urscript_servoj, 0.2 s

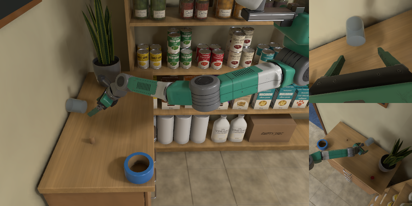R joints -21 83 99 60 -54 -39 132, 787 -133 36, 73 -15 -66, -20 -98 0, 100. Torso joints 314. Base. Camera 525 720 696, -2 -80 -60, -100 3 -1
servoj([-0.3613, 1.4421, 1.7332, 1.0482, -0.9350, -0.6780, 2.3003])
rq_move(23)
set_torso([0.314])
set_base([0.000, 0.000, 0.0000])

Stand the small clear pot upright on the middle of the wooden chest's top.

servoj([-0.3530, 1.3846, 1.7165, 0.9952, -0.7041, -0.5347, 2.1765])
